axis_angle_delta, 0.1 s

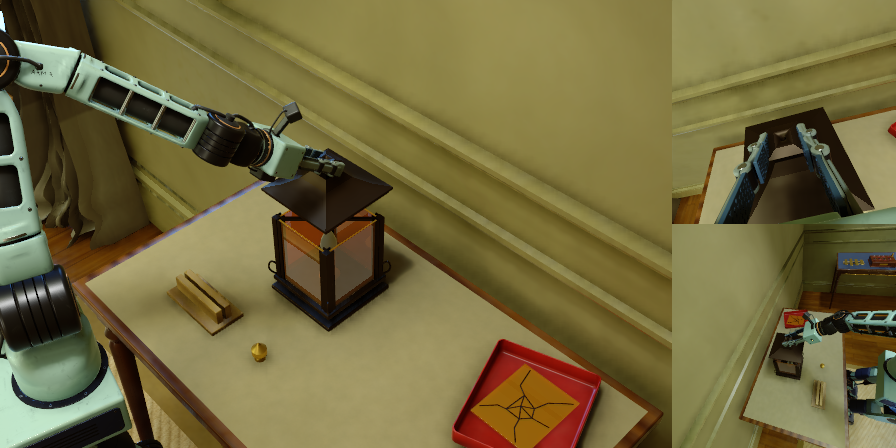R 585 126 336, 78 20 -60, 25 -97 0, 39. Base. Camera 0 -965 1285, 36 65 -66, 87 -50 -2

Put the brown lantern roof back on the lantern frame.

position: -0.1 0.0 -0.1; rotation: 0.22 -0.97 0.04 0.2; gripper: 2.9
